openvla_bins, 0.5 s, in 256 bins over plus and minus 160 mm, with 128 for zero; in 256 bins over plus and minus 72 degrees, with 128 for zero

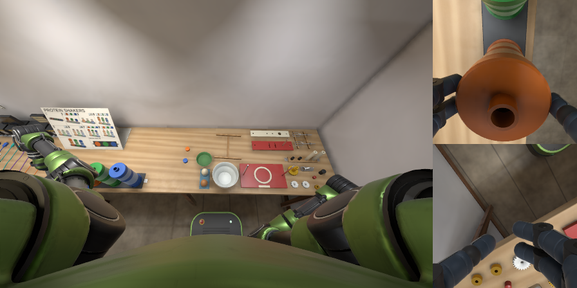R 519 302 703, 0 50 87, -88 -42 24, 16, tips 0 -17 145, 12 16 147, -12 16 147. L -769 131 752, 1 50 87, -10 86 -50, 76, tips 0 46 145, 12 -47 147, -12 -47 147. Base. Camera 924, 0 -50 -86

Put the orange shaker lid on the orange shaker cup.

128 128 128 128 128 128 33 128 128 128 128 128 128 128 128 128 127 128 130 128 157 178 124 128 128 128 128 128 128 128 128 128 128 128 128
